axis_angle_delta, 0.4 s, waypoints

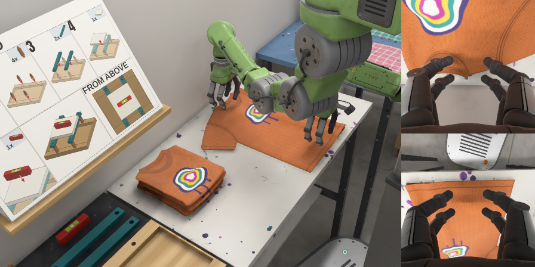R 240 -9 864, 0 0 -100, -27 96 0, 50, tips 19 -33 146, 18 33 146, -18 33 146, -18 -33 147. L 585 85 862, 0 0 -100, -26 97 0, 50, tips 19 33 146, 18 -33 147, -18 -33 146, -18 33 146. Base. Camera -402 846 1735, 65 -42 -63, -60 -80 -8

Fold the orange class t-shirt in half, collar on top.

right position: -0.8 2.6 -2.6; rotation: -0.92 -0.40 -0.04 0.4; thumb: 0.0 0.0 0.0; index: 0.0 0.0 0.0; middle: 0.0 0.0 0.0; ring: 0.0 0.0 0.0
left position: -0.8 2.6 -2.6; rotation: 0.94 0.32 0.14 0.2; gripper: 5.0; thumb: 0.0 0.0 0.0; index: 0.0 -0.1 0.0; middle: 0.0 0.0 0.0; ring: 0.0 0.0 0.0
base: 0.0 0.0 0.0
